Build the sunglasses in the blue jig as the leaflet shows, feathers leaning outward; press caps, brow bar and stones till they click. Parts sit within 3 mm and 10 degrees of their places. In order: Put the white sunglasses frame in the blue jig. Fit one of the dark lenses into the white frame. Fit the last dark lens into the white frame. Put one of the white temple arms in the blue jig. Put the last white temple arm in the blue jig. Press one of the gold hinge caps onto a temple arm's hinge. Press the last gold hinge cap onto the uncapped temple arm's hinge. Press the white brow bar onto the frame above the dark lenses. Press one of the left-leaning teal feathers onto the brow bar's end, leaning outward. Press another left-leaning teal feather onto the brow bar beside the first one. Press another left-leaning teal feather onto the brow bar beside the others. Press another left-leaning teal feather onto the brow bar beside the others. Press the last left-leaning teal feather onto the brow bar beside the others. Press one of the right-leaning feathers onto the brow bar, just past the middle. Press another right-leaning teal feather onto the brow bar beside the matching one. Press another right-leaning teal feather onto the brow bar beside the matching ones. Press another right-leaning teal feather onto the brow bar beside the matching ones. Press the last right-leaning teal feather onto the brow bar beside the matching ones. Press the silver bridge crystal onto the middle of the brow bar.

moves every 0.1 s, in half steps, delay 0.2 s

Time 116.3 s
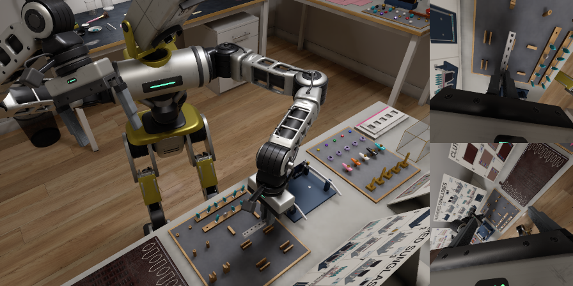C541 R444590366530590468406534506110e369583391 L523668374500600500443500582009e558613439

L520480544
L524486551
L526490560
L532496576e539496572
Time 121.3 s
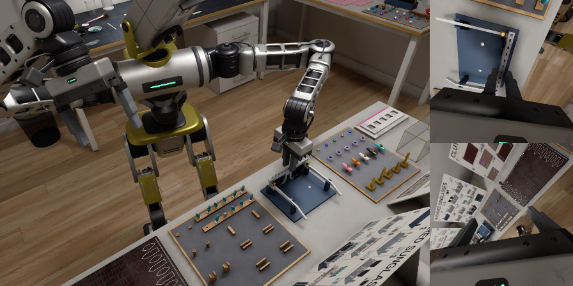C541 R444590366530590468406534506110e369583391 L546675425500600500444500583018e576617490

L475460493e499484477
L467470489e498484467
L460478487e499488466
L451486487500498500500e496490456
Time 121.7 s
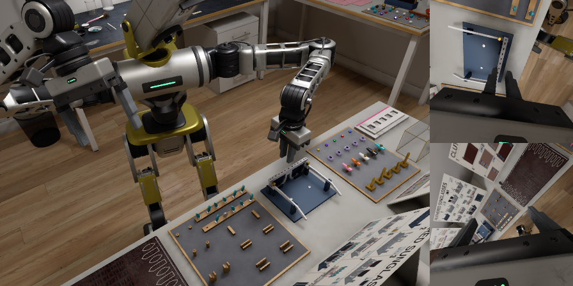C541 R444590366530590468406534506110e369583391 L541665423500600500444500583018e576613485

L444490482
L431496479
L421500476
L422502478
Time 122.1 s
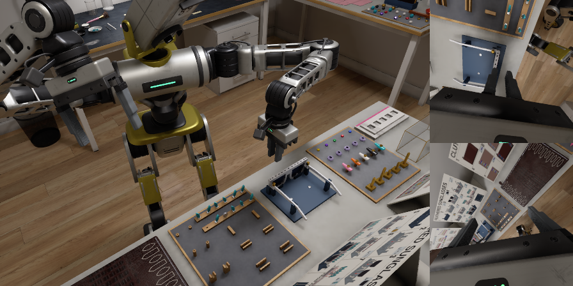C541 R444590366530590468406534506110e369583391 L530662420501600500443500582018e574611474

L433506482
L450514485
L461526489500498503500
L472538493e489508475
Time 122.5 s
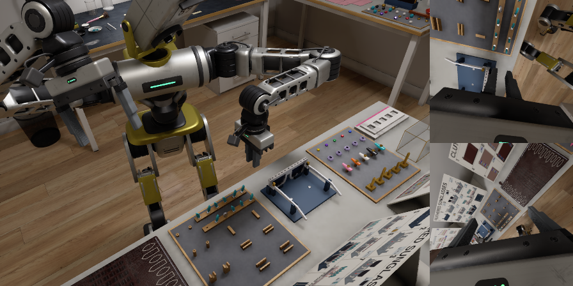C541 R444590366530590468406534506110e369583391 L514663416501600500443500582018e570611459

L483548493
L492556497
L497564500
L500554500
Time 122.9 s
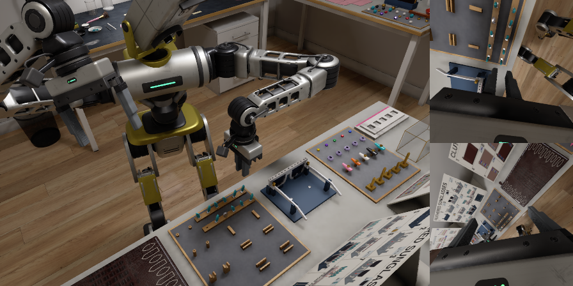C541 R444590366530590468406534506110e369583391 L508672414500600500443500582018e568615454

L500536500
L500518500
hold
hold
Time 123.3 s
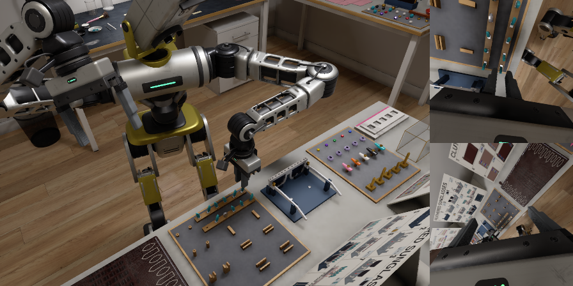C541 R444590366530590468406534506110e369583391 L508682414499600500443499582018e568619454

hold
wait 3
L500514500499500498500
L500528500499502498496
L500532500
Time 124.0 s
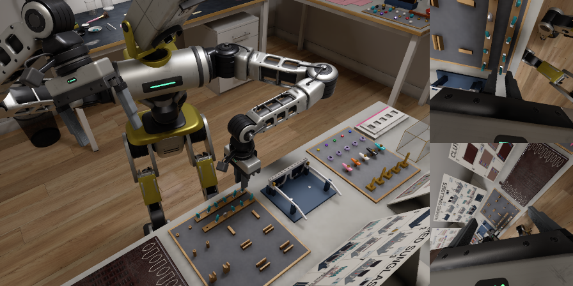C541 R444590366530590468406534506110e369583391 L508683414500600500443500582018e568620454

L500526500500500500500
L500514500
hold
hold
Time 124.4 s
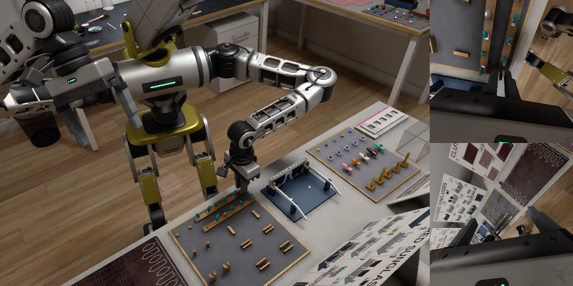C541 R444590366530590468406534506110e369583391 L508689414500600500443500582014e568622454

L500500500500500500486
hold
hold
hold
